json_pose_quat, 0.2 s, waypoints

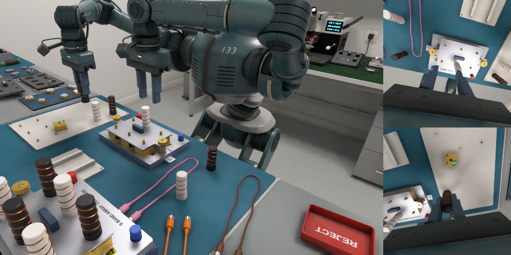R 450 -249 123, 0 1 -100, 0 -100 -1, 22. L 403 9 163, 0 0 -100, 1 -100 0, 42. Base. Camera 822 506 430, -67 -56 -49, -65 76 3
{"right": {"position": [0.450, -0.249, 0.123], "rotation": [0.003, -1.000, -0.002, 0.000], "gripper": 0.022}, "left": {"position": [0.403, 0.009, 0.163], "rotation": [0.001, 1.000, 0.003, 0.001], "gripper": 0.042}, "base": [0.000, 0.000, 0.000]}

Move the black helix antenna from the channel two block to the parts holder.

{"right": {"position": [0.451, -0.293, 0.096], "rotation": [0.000, -1.000, -0.001, 0.000], "gripper": 0.000}, "left": {"position": [0.388, -0.026, 0.145], "rotation": [0.002, 1.000, 0.003, 0.000]}}
